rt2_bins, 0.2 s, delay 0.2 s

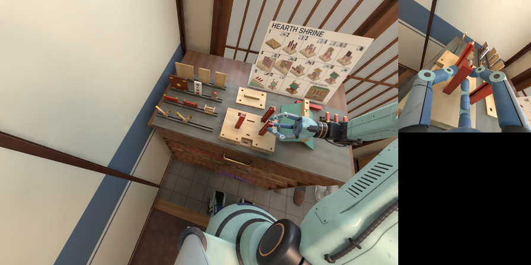R 380 31 123, -4 98 -20, 100 4 1, 19, tips 0 -23 146, 12 9 144, -13 8 144. Base. Camera 30 228 641, 40 12 -91, 30 -95 0

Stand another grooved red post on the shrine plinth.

0 128 128 128 128 128 130 183 128 123 128 135 131 129 121 132 129 128 128 128
